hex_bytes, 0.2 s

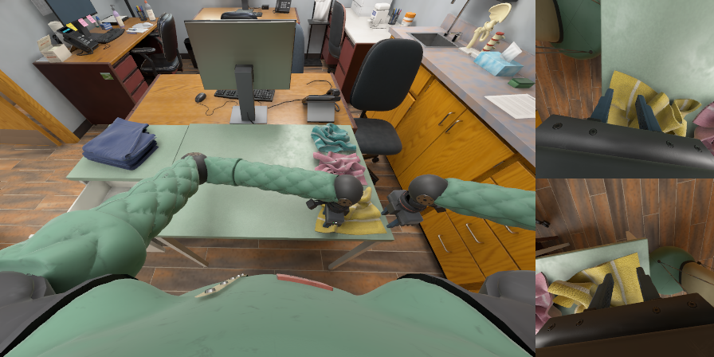R 450 640 264, 0 100 0, 3 0 -100, 41. L 217 639 265, 0 100 1, 16 -1 99, 40. Base. Head 0 54. Camera 1510, 0 82 58, 100 1 0

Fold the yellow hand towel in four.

800801804800800800A167D07E881380C801809A38800800800800800
